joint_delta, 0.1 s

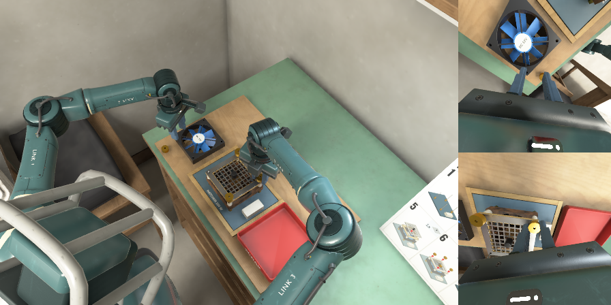R joints 106 14 -114 77 -69 75 60, 520 -55 909, -1 0 -100, -7 -100 0, 21. L joints 95 41 -97 81 -86 86 -46, 540 237 906, 1 0 -100, -100 -6 -1, 34. Torso joints 337. Base. Camera 39 -272 1854, 45 30 -84, 51 -86 -3

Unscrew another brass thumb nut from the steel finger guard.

R481510531503467515204490 L501455518444505519220500 B500500500
